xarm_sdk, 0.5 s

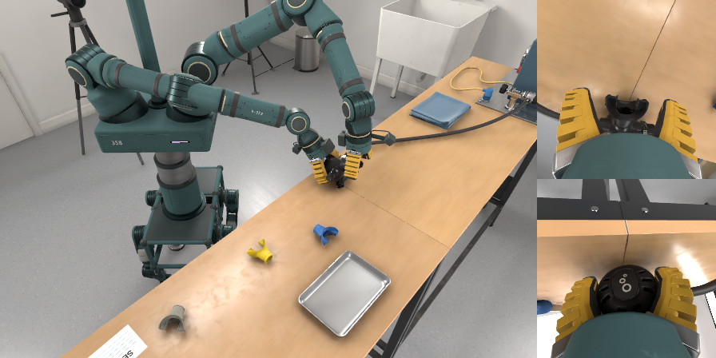R 305 589 28, 25 56 -79, -86 50 8, 68. L 346 659 82, 8 13 -99, 85 -53 0, 77. Camera 1168 415 781, -74 -2 -67, -1 100 -2
right.set_servo_cartesian([304.5, 589.0, 28.3, 174.3, 37.4, -123.6])
right.set_gripper_position(667)
left.set_servo_cartesian([346.4, 659.1, 82.4, 179.9, -8.7, 58.2])
left.set_gripper_position(749)

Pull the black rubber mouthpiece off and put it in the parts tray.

right.set_servo_cartesian([304.6, 588.6, 27.5, 174.2, 37.3, -123.2])
right.set_gripper_position(525)
left.set_servo_cartesian([347.9, 660.0, 72.7, 179.9, -8.9, 58.3])
left.set_gripper_position(360)
